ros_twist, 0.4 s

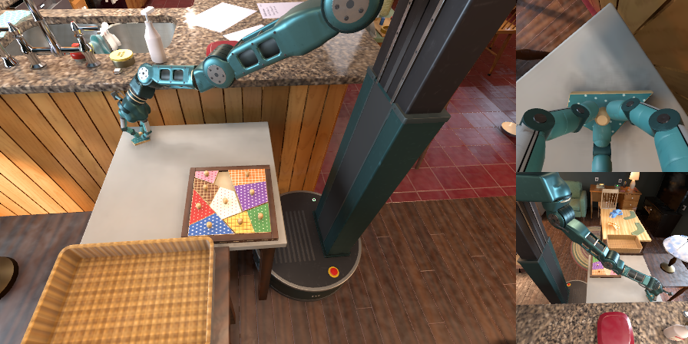R 669 -209 766, 17 -6 -98, -91 -38 -13, 10, tips 0 -13 152, 12 7 152, -11 6 152. Base. Camera 310 537 1414, -7 -63 -77, -100 9 2

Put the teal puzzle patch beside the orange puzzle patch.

twist: {linear: {x: -0.001, y: 0.000, z: 0.008}, angular: {x: 0.00, y: 0.00, z: 0.00}}
gripper: {position: 0.000}
thumb: {thumb_x: 0.000, thumb_y: 0.000, thumb_z: 0.000}
index: {index_x: 0.000, index_y: 0.000, index_z: 0.000}
middle: {middle_x: 0.000, middle_y: 0.000, middle_z: 0.000}
cmd_vel: {linear: {x: 0.000, y: 0.000}, angular: {z: 0.000}}
